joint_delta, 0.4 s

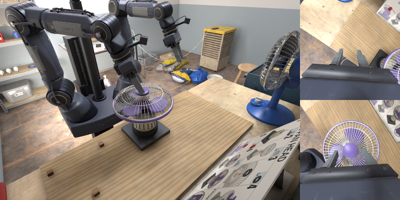R joints -59 19 -28 88 3 66 150, 421 22 261, 19 33 -92, 87 -49 0, 72. L joints 36 -24 28 108 -15 65 -157, 345 321 271, 39 16 -91, 50 -86 6, 42. Torso joints 508. Base. Camera 881 -280 565, -66 50 -56, 62 78 -4

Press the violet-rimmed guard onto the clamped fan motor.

R457367497521432598539500 L499499498500500500499500 B500500500
